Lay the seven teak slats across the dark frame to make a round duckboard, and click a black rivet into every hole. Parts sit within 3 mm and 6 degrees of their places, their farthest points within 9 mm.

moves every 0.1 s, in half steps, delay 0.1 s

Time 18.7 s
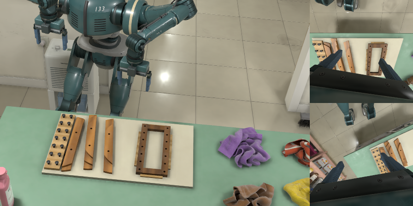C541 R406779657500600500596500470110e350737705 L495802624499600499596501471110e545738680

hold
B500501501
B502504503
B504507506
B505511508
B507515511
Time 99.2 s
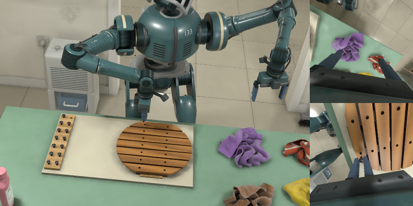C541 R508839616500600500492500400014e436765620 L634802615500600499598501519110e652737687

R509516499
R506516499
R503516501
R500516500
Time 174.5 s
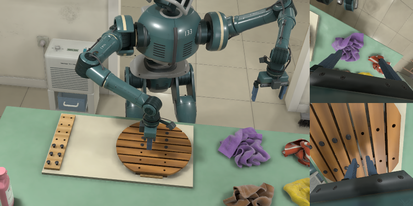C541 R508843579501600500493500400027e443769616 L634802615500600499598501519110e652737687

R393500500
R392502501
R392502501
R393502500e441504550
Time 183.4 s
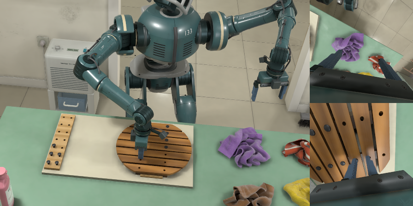C541 R505847570501600500493500400028e448772613 L634801615500600499598501519110e652737687

R495550503
hold
hold
R495516503
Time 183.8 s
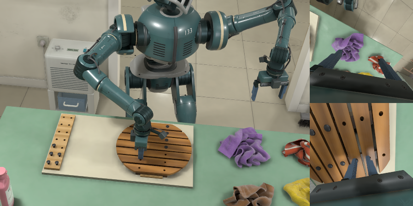C541 R505847570501600500493500400027e448773613 L634802615500600499598501519110e652737687

R486486504
R450474506
R416470510
R393484512
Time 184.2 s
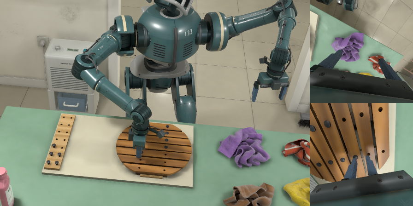C541 R498844571500600500493501400027e439771617 L634802615500600499598501519110e652737687

R388498510e422494553
R388502510
R389500512
R386502511
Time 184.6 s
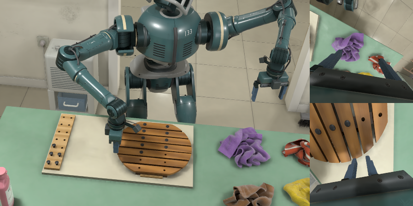C541 R474843574501600500493500400027e423771629 L634802615500600499598501519110e652737687

R386502511
R386502511
R387502513
R386502511
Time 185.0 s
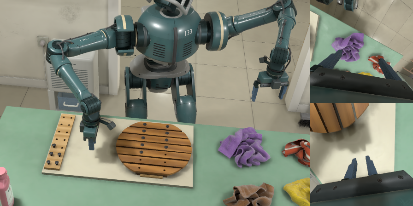C541 R450843576501600500493500400027e412774642 L634802615500600499598501519110e652737687

R386502511
R389502512
R396502512
R420502510
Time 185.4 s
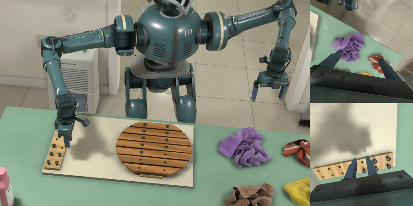C541 R425844579501600500493500400027e407777651 L634802615500600499598501519110e652737687

R447500505
R475500501
Re503492501
hold
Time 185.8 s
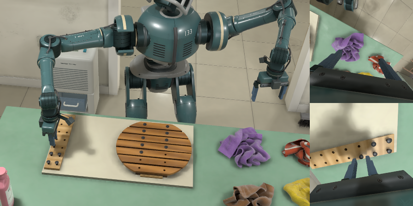C541 R416844580500600500493500400027e406777653 L634802615500600499598501519110e652737687

hold
hold
hold
hold
R500510500
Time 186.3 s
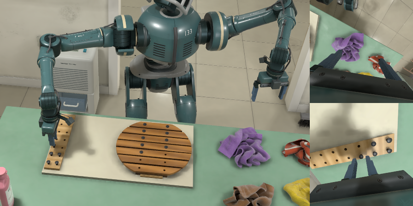C541 R416844580500600500493500400027e406776653 L634802615500600499598501519110e652737687

R501522502
R501526502
R500522500
R500516500
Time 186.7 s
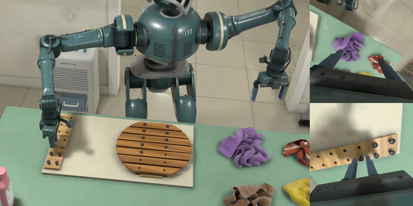C541 R416849580500600500493500400027e406777652 L634802615500600499598501519110e652737687

R502508499
hold
R500500500
R498500501500500500480
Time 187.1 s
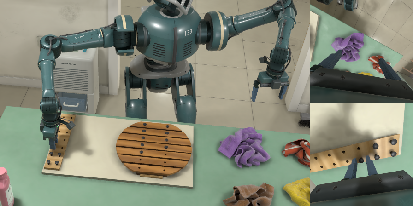C541 R416850580500600500493500400027e406777652 L634802615500600499598501519110e652737687

hold
R500500500
hold
hold
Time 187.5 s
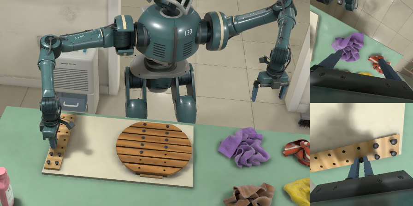C541 R416850580500600500493500400014e406777652 L634802615500600499598501519110e652737687

hold
R500484500
R504466500
R518444499
R537436497
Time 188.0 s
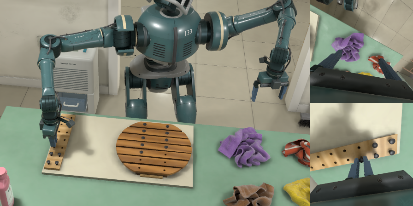C541 R417845580500600500493500400014e406776653 L634802615500600499598500519110e652737687

R570456496
R595484496
R607500493
R610504494e524486458
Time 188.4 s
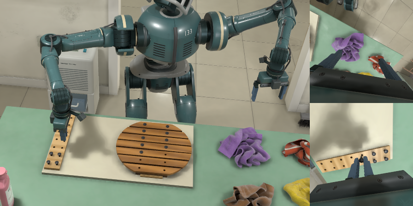C541 R433837579500600500493500400014e409774648 L634802615500600499598500519110e652737687

R610504494e528484456
R609502492e535482449
R607502493e538484450
R608502495e545486446
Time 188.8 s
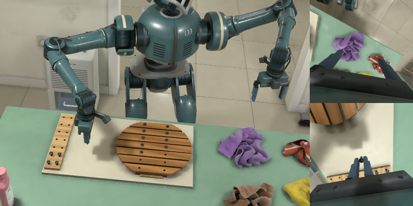C541 R456838577500600500493500400014e416771637 L634802615500600499598500519110e652737687

R608502495e551488445
R607502493e555488447
R609502492
R609502492
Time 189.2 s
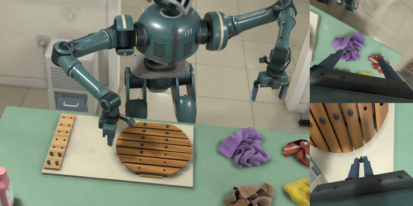C541 R480838576500600500493500400014e429768625 L634802615500600499598500519110e652737687

R607502493
R607502493
R608502495
R608502495e585494464
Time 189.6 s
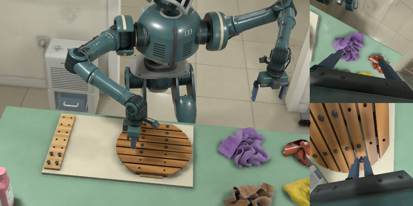C541 R503838574500600500493500400014e446768614 L634802615500600499598500519110e652737687

R605502494
R598500494
R574502496
R546500496
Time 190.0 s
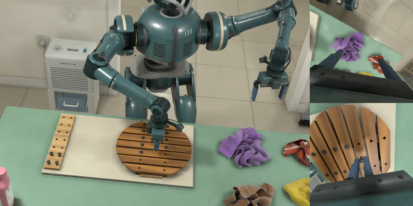C541 R525839573500600501493501400014e463768609 L634802615500600499598500519110e652737687

R522500499
hold
hold
hold
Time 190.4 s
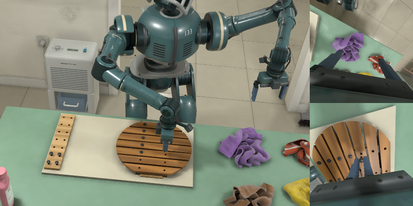C541 R530839573500600500493500400014e466769608 L634802615500600499598500519110e652737687

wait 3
R503508498
R505514497
R506516499
R504516500
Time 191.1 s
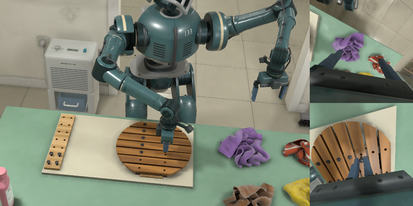C541 R530841572500600500493500400014e467770608 L634802615500600499598501519110e652737687

R502516499
R500516500499500498500
R500518500
R500520500
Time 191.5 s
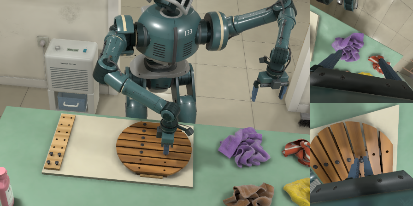C541 R531844572501600500493500400014e467772608 L634802615500600499598501519110e652737687

R500518500
R500514500
R500508500
hold
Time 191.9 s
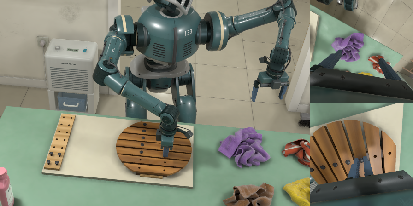C541 R531848572501600500493500400014e467773608 L634802615500600499598501519110e652737687

hold
R500500500500500500513
hold
hold
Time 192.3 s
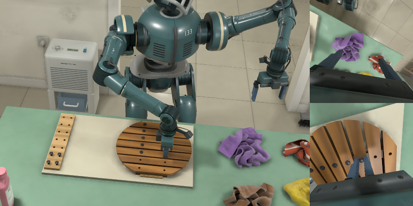C541 R531848572501600500493500400025e467773608 L634802615500600499598501519110e652737687

hold
R500498500
R499492498
R499488494
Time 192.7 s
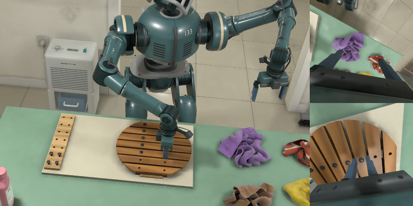C541 R531847572501600500493500400027e467773608 L634802615500600499598501519110e652737687

R500490484
R500496477
R500504479
R498512489
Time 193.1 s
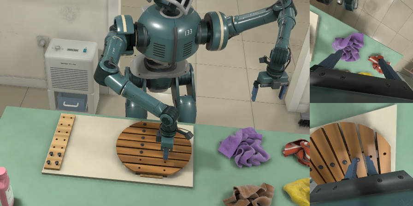C541 R530846568501600500493500400027e469774608 L634802615500600499598501519110e652737687

R499524498
R497534502
R497544502
R494552501
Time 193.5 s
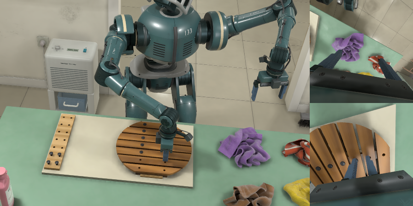C541 R530847568502600499493500400027e469775607 L634801615500600499598501518110e652737687

R495554503
hold
hold
hold
R494522501
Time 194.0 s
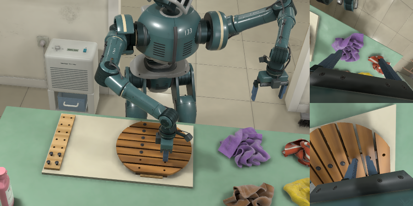C541 R530847568502600500493500400027e469775607 L634802615500600499598501519110e652737687

R488494503
R459478501
R426468499
R404478498e419478520
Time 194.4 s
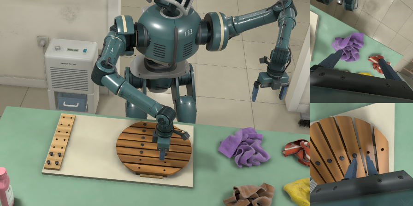C541 R522844569501600500493500400027e461772609 L634802615500600499598501519110e652737687

R394494497e417482525
R392502498e418494530
R392502501
R392502498
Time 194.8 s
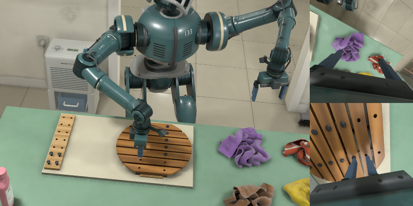C541 R499843568501600500493500400027e443770615 L634802615500600499598501519110e652737687

R392502498
R393502500
R392500498
R392500498
